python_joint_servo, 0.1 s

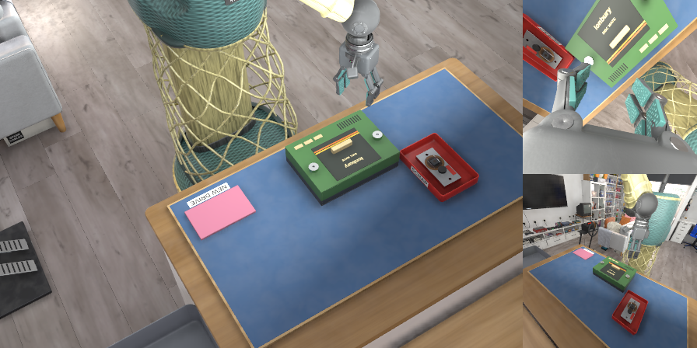R joints 139 4 39 99 -34 -54 116, 706 69 224, 0 0 -100, -91 -42 0, 70. Torso joints 678. Camera 1656 -651 1429, -56 25 -79, 51 85 -9
arm.servo_j([2.418, 0.062, 0.675, 1.721, -0.597, -0.936, 2.028])
arm.gripper.move(0.070)
torso.move(0.678)

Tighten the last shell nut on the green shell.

finish()
